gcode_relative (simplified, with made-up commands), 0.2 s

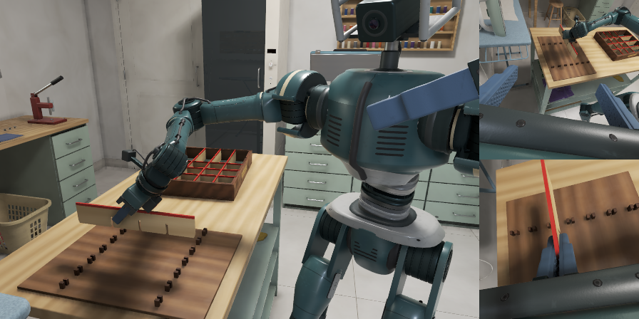R 497 -412 130, 34 -59 -74, -87 -50 0, 3. L 505 204 472, 6 -89 -45, -100 -7 1, 110. Base. Camera 837 311 523, -69 -65 -31, -69 72 0

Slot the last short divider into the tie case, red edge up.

T1 G91 G1 X-40.1 Y-25.6 Z13.6 A0.1 B-0.1 C0.2 S0.5
